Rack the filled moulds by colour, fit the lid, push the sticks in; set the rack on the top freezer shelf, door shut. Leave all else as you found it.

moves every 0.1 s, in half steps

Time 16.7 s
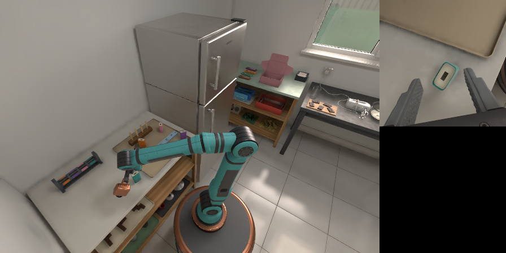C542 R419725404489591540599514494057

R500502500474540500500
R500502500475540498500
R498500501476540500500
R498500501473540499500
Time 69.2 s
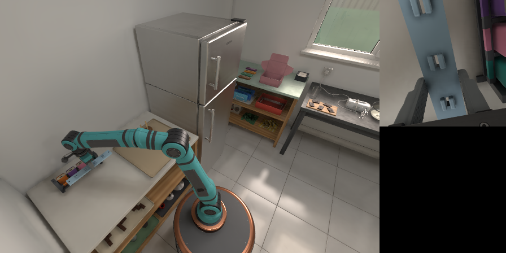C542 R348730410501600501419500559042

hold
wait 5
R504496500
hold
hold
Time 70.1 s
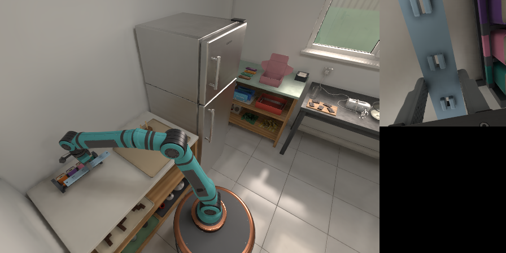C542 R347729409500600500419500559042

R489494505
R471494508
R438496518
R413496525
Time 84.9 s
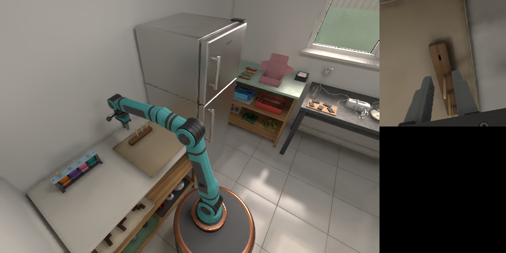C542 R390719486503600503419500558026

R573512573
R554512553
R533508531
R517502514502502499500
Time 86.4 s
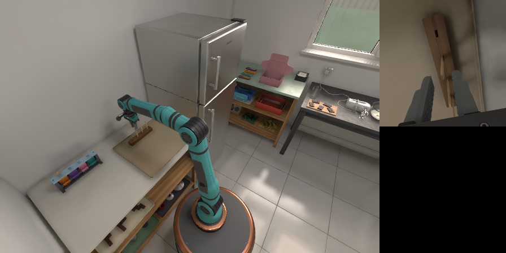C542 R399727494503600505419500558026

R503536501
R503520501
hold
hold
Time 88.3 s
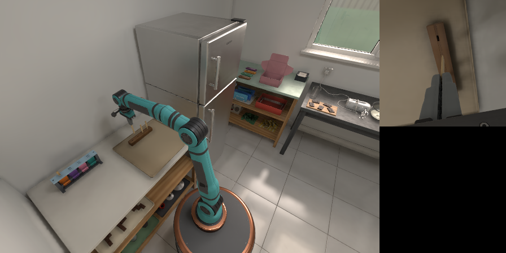C542 R394712490503600505419499558002

R417436416498500501500
R412448410
R411460406496500502500
R410472404
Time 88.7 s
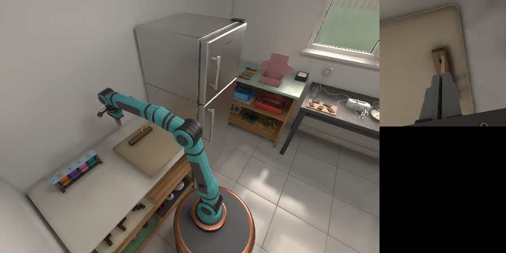C542 R380703475503600505419500558002

R408484405497500503500
R407492403497500503500
R407496403
R406498401
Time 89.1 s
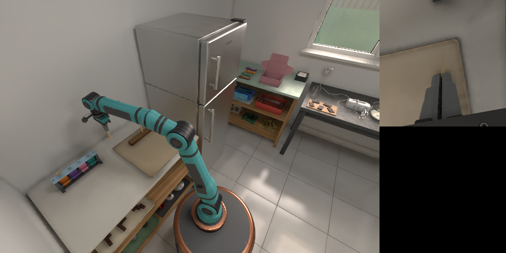C542 R364702459502600503419500558002

R405498402
R405498402496500502500
R407498403
R407496403
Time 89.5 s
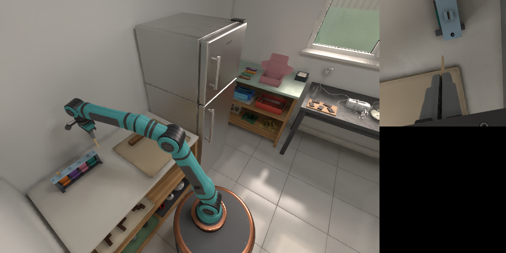C542 R348702443502600503419500558002

R407498403
R406498401497498503500
R407498403
R408500405
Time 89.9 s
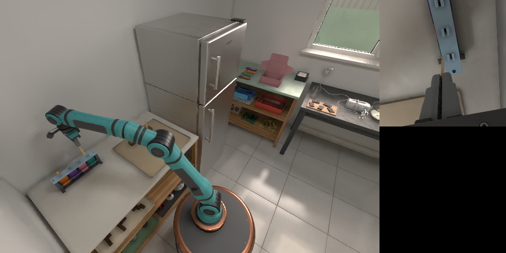C542 R332702427501600502419500558002

R412506410498500501500
R423516418498500501500
R442518438
R464516457
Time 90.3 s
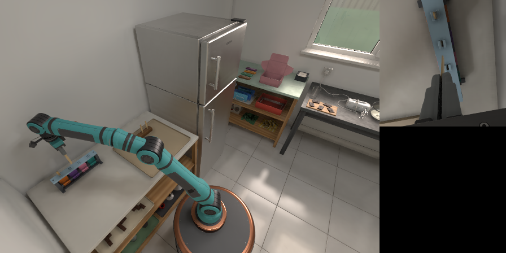C542 R318704413501600501418500558002

R481508478
R493502490498500501500
hold
hold
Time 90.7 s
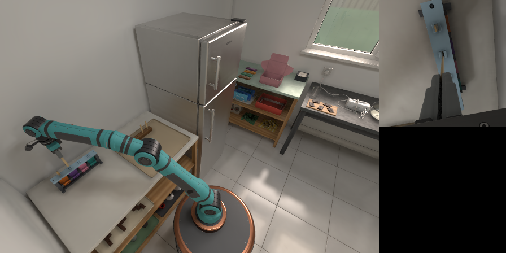C542 R315705411500600500419500558002

hold
R502506499
R500514500
R500520500498500501500
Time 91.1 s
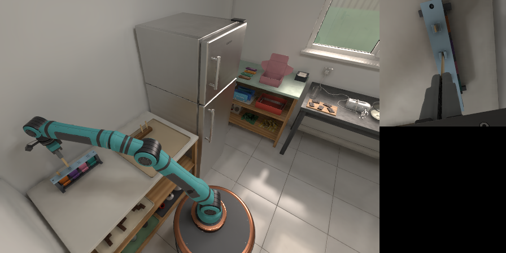C542 R315707411500600500419500558002

R502520499
R502520499
R504522498
R502528499
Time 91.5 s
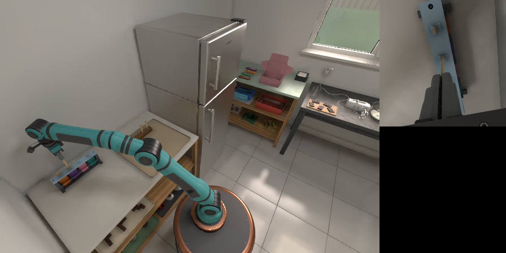C542 R315710411500600499419501558002

R502538499
R502554499
R502562499
R502564499
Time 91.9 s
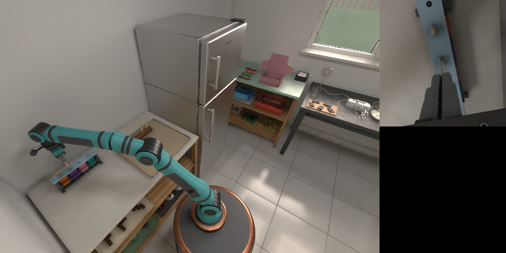C542 R315717411500600500419500558002

R502562499
R501556497
R501550497
R501542497
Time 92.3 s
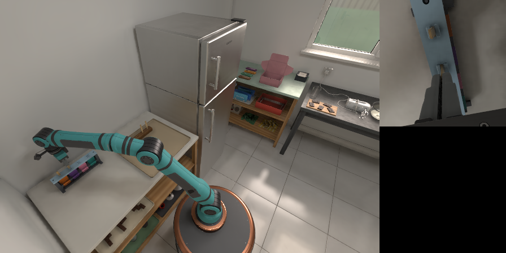C542 R315726411500600500419501558002

R502536499
R502524499
hold
hold
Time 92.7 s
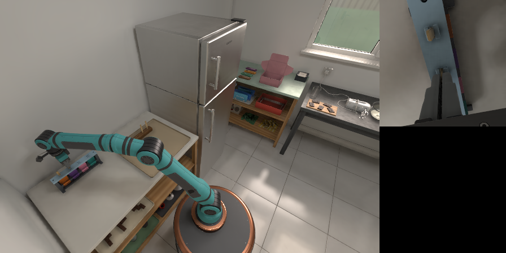C542 R315729411500600500419500558002

R501510497500500500524
hold
hold
hold
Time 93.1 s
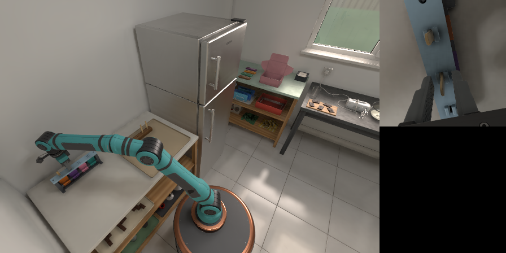C542 R315731410501600500419501558026

R504490500
R503478501
R503458501
R505426502
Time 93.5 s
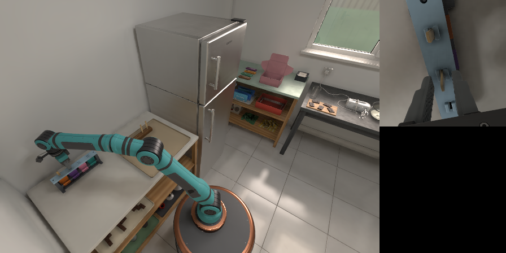C542 R315728411500600500419500558026

R512404508
R536412532
R564438561
R588468586
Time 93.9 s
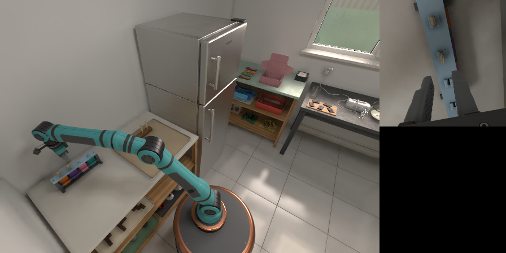C542 R319715415500600500419500558026

R598488599502502499500
R601498602
R601504602
R604502603502500499500
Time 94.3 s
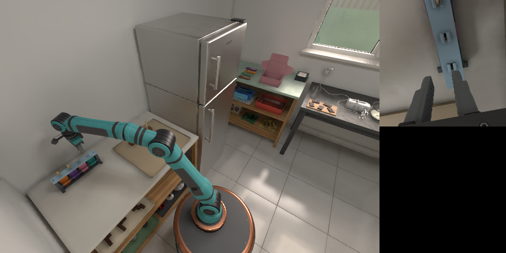C542 R335715431500600500419500559026

R603502601
R604502603504500498500
R601504602
R602504604
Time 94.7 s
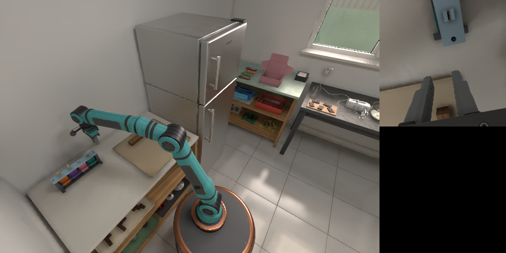C542 R351716448501600501419500558026

R601504602
R604502603504500498500
R603502601
R603502601
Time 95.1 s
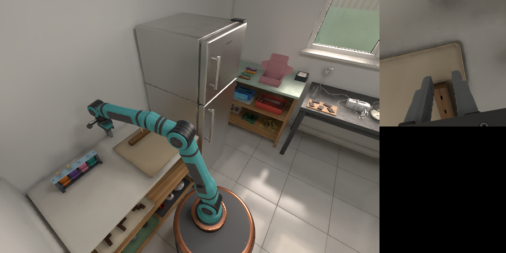C542 R368717465501600502419500558026

R601502602
R602504604
R602502604504500498500
R603504601
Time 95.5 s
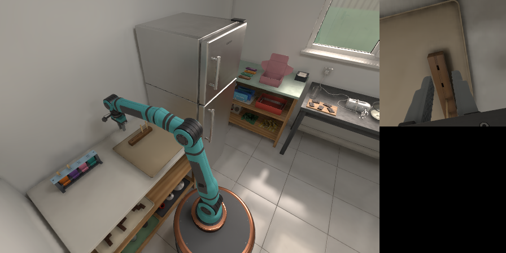C542 R385718483501600502419500558026

R601504600
R596508595
R590512590503500497500
R570514570
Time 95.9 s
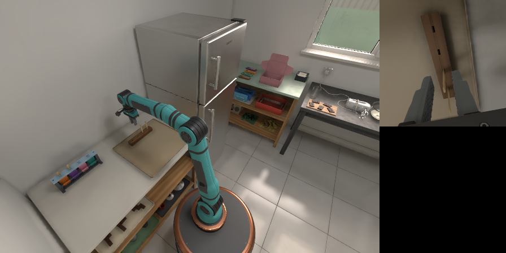C542 R400719499502600503419500558026

R550512548
R528506525
hold
hold
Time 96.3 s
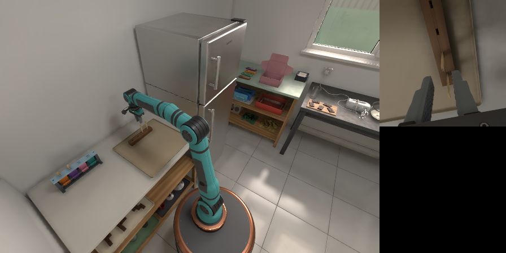C542 R407721505503600504419500558026

hold
hold
R499514498501502502500
R499530498
R499544498
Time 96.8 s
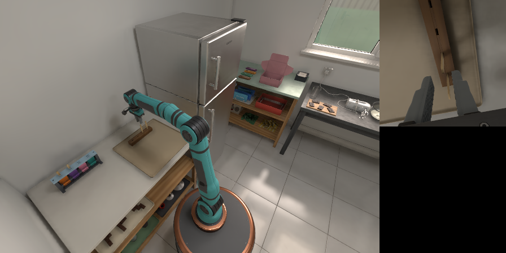C542 R406723505503600504419500559026

R502550499
R502544499
R502536499
R502520499
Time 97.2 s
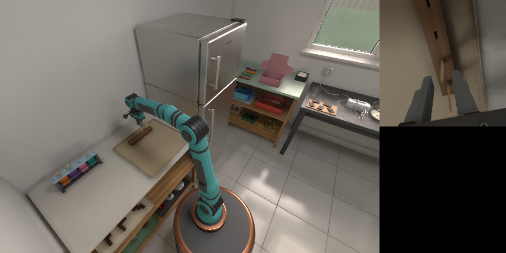C542 R406731505503600504419500559026

hold
hold
R502498499502500499474
hold
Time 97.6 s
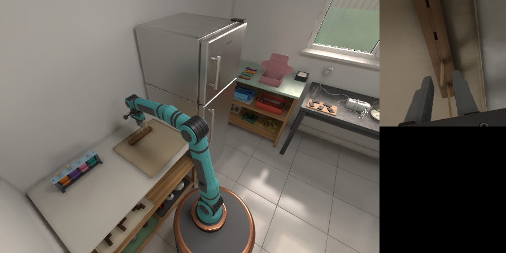C542 R406732505503600505419500559018

hold
hold
hold
hold
R502482499
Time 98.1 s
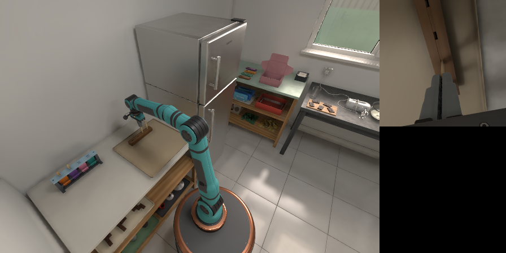C542 R406732505503600505419500559002

R502464499
R501436497
R498418495
R485406480
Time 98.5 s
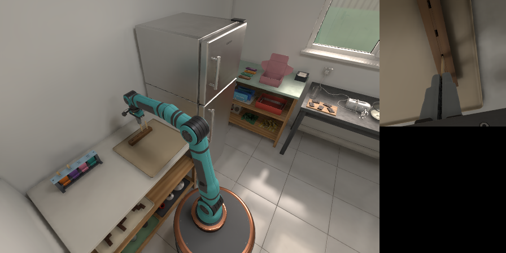C542 R406723505503600505419499559002

R467402464499500503500
R445410444
R428420427
R418436418498500501500
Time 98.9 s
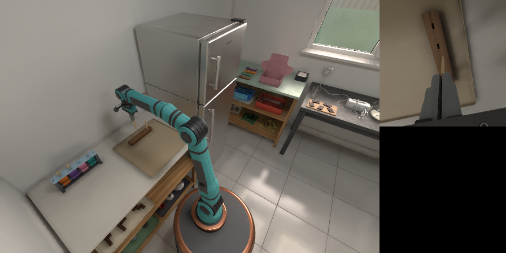C542 R397708496502600505419499559002

R413446411
R410460409496500502500
R409470407
R406484406
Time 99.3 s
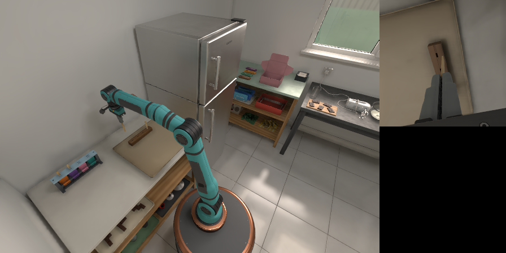C542 R382702481502600504419499559002

R406492406
R406496406496500502500
R408498405
R408498405
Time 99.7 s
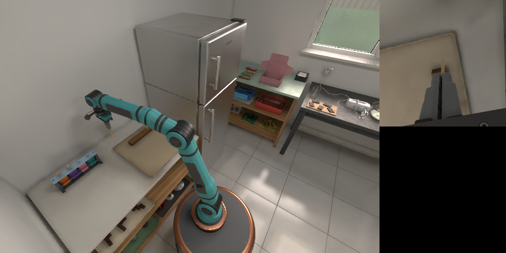C542 R366702465502600503419500559002

R405496404497498503500
R405498404
R405496404
R406498406
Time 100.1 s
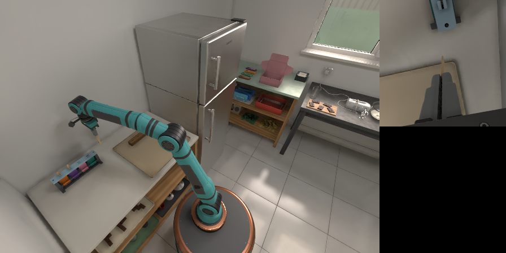C542 R349701449501600502419500559002

R406496406
R406498406496500502500
R408500405
R415508411
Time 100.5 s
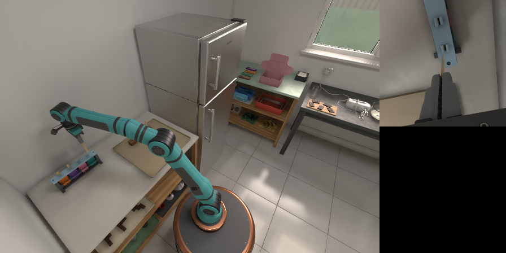C542 R333702434501600501419500559002

R423516420
R443518440499500503500
R462516458
R482508479
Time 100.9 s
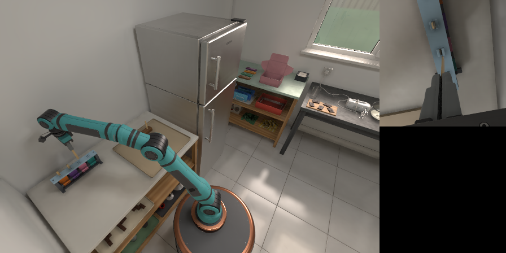C542 R324705424500600501419500559002

hold
R499498498498500501500
hold
hold
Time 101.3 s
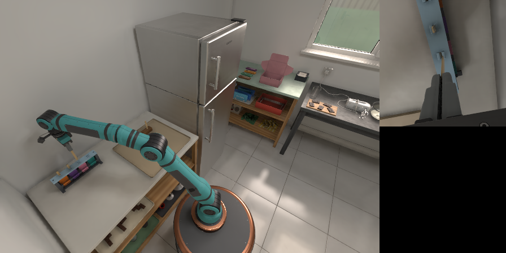C542 R323705423500600500419500559002

hold
R505506496
R507514495500498500500
R507522495
R505522496
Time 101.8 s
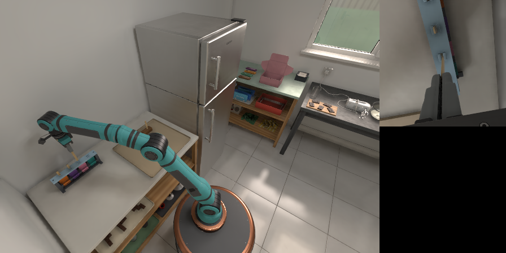C542 R323707423500600500419500558002

R504522498
R504520498
R504528500
R503538501
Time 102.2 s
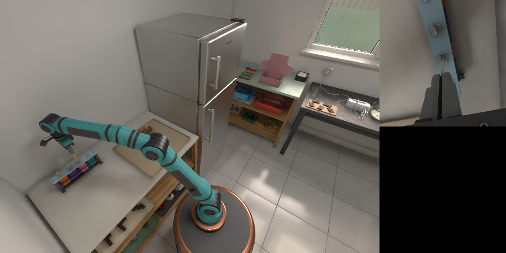C542 R324711422500600500419500558002

R503552501
R502560499
R502564499
R502562499
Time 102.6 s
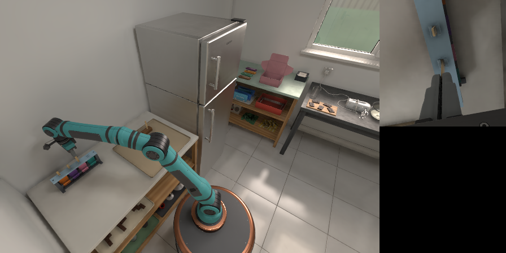C542 R324719423500600500419500558002

R502558499
R502552499
R502542499
R502536499
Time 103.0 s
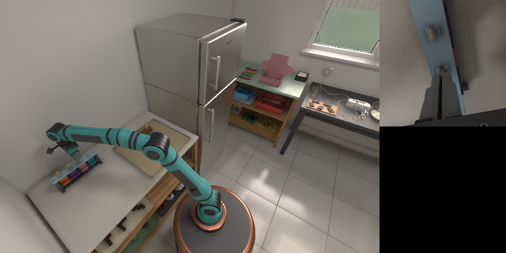C542 R324727423500600500419500558002

hold
hold
R502510499
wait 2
R502510499500500500524
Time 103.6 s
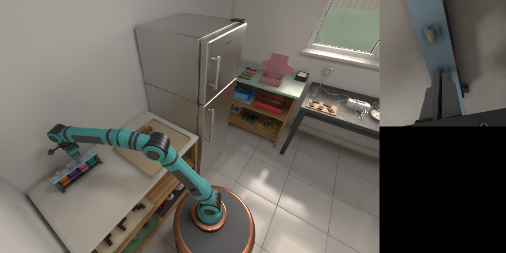C542 R324729423500600500419500558002

hold
hold
hold
R505482498
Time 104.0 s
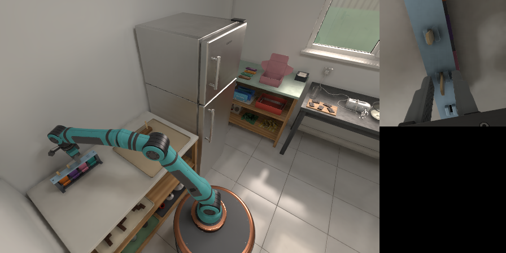C542 R323731423500600500419500558026

R504468498
R505444502
R510418509
R530414528
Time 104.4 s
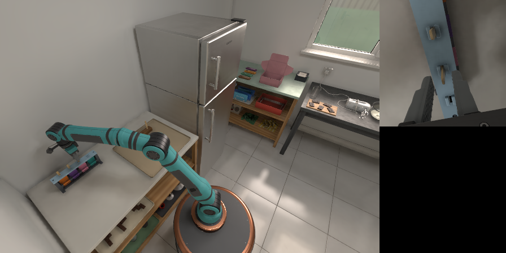C542 R324724423500600500419500558026

R557430556
R582454582502500499500
R597472597
R601480600
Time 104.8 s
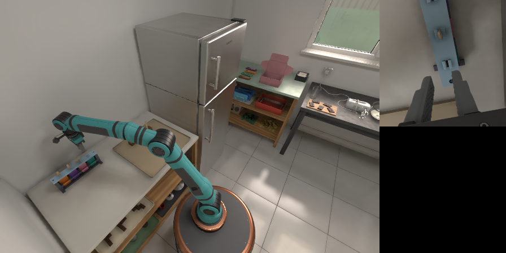C542 R335715434500600501419500558026

R601486600501500497500
R601490600
R601494600
R603496601504500498500
